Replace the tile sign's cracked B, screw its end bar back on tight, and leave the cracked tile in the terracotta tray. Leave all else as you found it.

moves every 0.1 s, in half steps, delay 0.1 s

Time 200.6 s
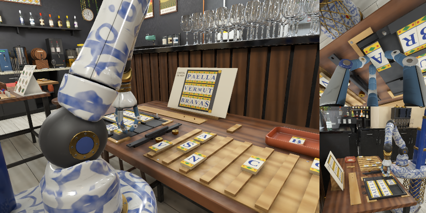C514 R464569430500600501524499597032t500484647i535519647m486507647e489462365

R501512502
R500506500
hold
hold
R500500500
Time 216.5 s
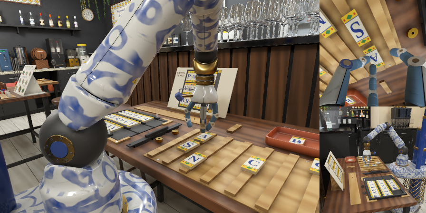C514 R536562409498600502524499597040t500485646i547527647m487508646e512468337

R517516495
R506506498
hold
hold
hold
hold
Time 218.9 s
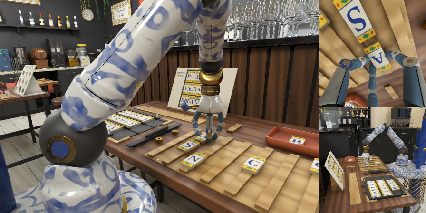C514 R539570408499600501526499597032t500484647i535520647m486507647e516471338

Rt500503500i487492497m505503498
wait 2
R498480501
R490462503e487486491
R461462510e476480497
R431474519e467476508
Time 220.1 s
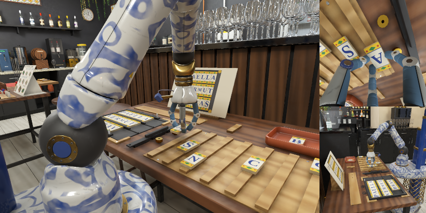C514 R513563415500600501526500597032t500484648i535520647m486507647e504462344

R400500529500498500500e471490530
R400500529e472492532
R398500527e473494535
R398498529e476496537
R400500529e476500539
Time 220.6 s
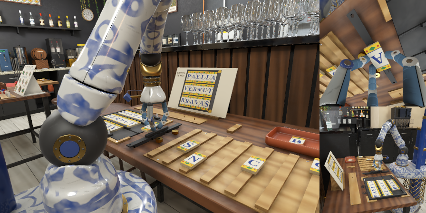C514 R489563422500600500525500597032t500484648i535520647m486507647e497460351

R404504528503500501500e479504542
R414510526
R439520521
R465528515
R485520507
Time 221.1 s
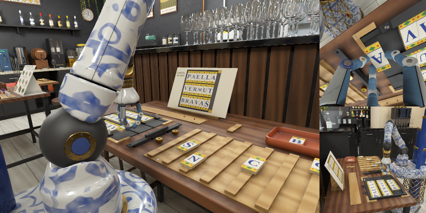C514 R465566429500600501525499597032t500484648i535520647m486507647e492463364

R496508501
hold
hold
hold
hold
hold
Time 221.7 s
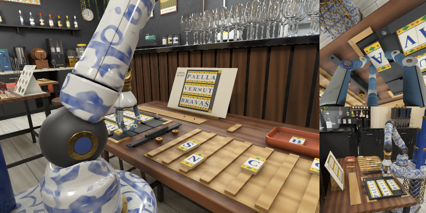C514 R464568430499600501525499597032t500484648i535520647m486507647e492463365

R501506502500498500500
R501514502500496500500
R501516502
R501514502
hold
hold
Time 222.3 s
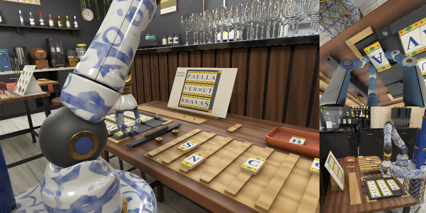C514 R464571430499600501523499597032t500484648i535520647m486507647e493464367

hold
Rt500497500i515509500m502501500
Rt500495500i525515498
Rt500494500i527516497m503502499
Rt500499500i510505499m500500499
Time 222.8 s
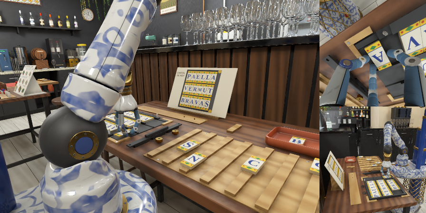C514 R464571430499600501523499597042t500481648i546527647m487508647e493464367

Rt500503500i494496501m499500500
Rt500506500i488493502
Rt500504500i491495501m499499501
Rt500502499
Ri498499499
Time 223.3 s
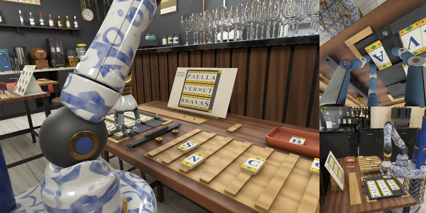C514 R464571430499600501523499597042t500484648i548528647m487508647e493464367

hold
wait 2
R501500497504500505500
R501500496510500512500
R501498496515502516500
R499498498516502518500
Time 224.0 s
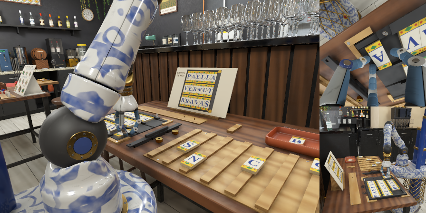C514 R464571430496600504524497597040t500485647i547527646m487507647e494464365

R490498507513500515500
R477500520507500508500
R468500531
R465500536
R463500536
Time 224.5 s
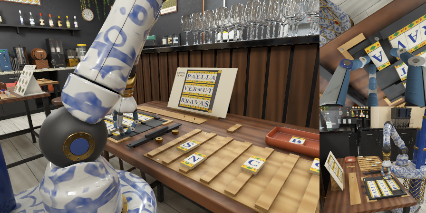C514 R460571433486598513525491596040t500485647i547527646m487507647e496464363

R465500536
R470498530e494514529
R476498524m500501499
R482498516
R489500512
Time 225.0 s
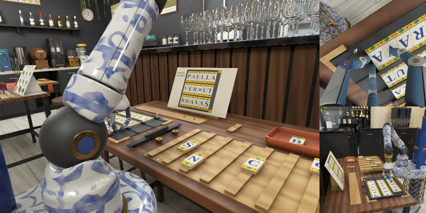C514 R452571442486598513525491596040t500485647i547527646m486507647e494468372

R497500503
R505498494
hold
hold
hold
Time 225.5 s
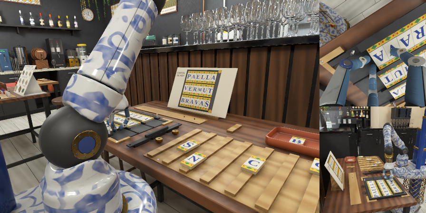C514 R451571442486598513525491596041t500485647i547527646m487508646e494468372

R515486487
R529470472
R549462456
R565464445497500499500e516472422
R582476439495500497500e518478423
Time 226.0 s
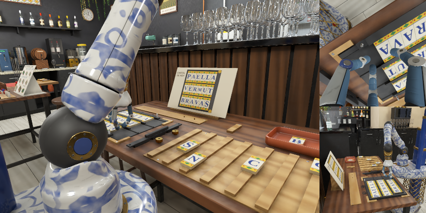C514 R457566437486598514525490596041t500485647i547527646m487508646e495464364

R589490437494500495500e516486430
R593498436494500494500e514490435
R593498436492500494500
R594498438492500494500
R594500438492500494500
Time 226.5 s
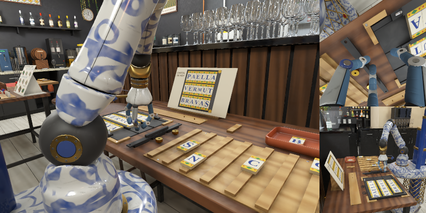C514 R482562419490599510525493597041t500485647i547527646m487508646e499459342

R596500437494500494500e509500447
R596500437494500494500e511504448
R594498438492500494500e510504451
R592498438492500494500e507504456
R592498438494500494500e507506460
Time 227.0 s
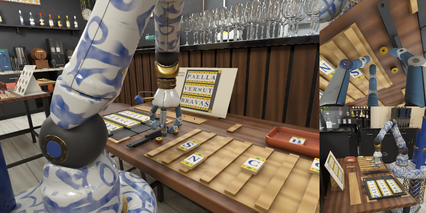C514 R507562403495600505524497597041t500485647i547527646m487508646e501460328

R587502442494500494500e508506466
R564512457e511508480
R542522472496500495500e513508494
R519516488
hold
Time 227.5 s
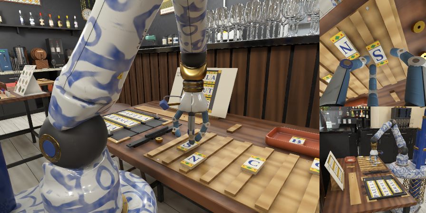C514 R523564392498600502524499597041t500485647i547527646m487508646e503462323

hold
R500500500
hold
hold
hold
R499508503500506500500
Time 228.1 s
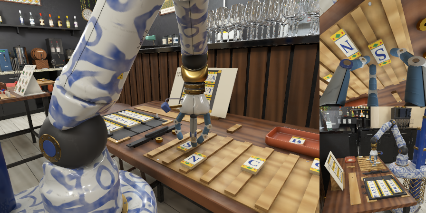C514 R524565391499600501524499597041t500485647i547527646m487508646e504462323

R497518503498508501500
R497524503498506501500
R499522503
R498514501
hold
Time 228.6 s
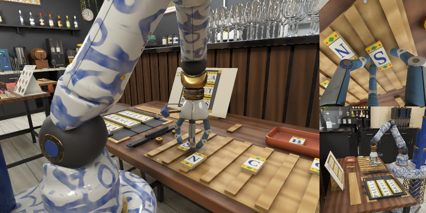C514 R523570392499600500528500596041t500485647i547527646m487508646e506463326

hold
hold
Ri487493500
hold
hold
Ri494497500
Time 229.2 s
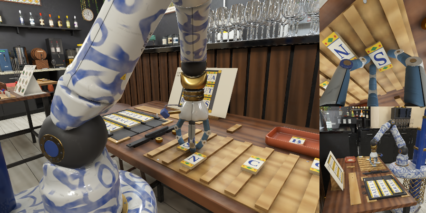C514 R523570392499600500528500596034t500485647i539522647m487508646e506463326

Ri493496500m501500501
Ri491494500
Ri489493499m502500502
Rt500501499i488492497m503501500
Rt500502499i488492496m504501499
Rt500504498i488492495m505502497
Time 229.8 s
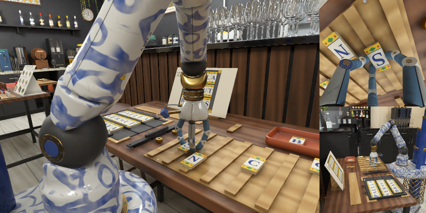C514 R523570392499600500528500596032t500483647i535520647m486507648e506463326

hold
hold
R498478501
R492460507
R465460523
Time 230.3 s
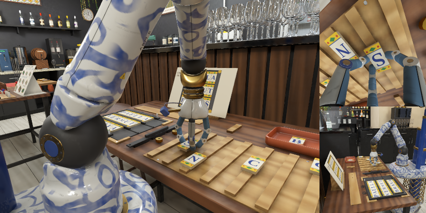C514 R523567392499600500528500596032t500484646i535520646m486507647e505462326

R437474540
R418486553e480488536
R411494557502498499500e486494542
R409500557
R409500557503498501500
